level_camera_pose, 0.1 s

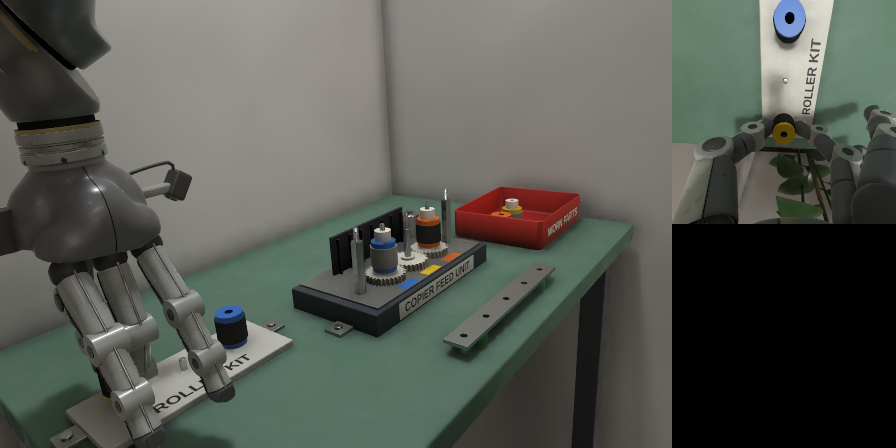R -212 226 384, 0 100 0, 75 0 -67, 25, tips 0 -26 175, 30 109 169, 0 23 178, -30 110 168. Camera 276, -3 30 96, 100 9 0
R447557346500600500575500433025t500500500i500500500m500500500r500500500

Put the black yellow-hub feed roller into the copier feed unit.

R447550346500600500575500433011t500519493i500492505m500473489r500492505
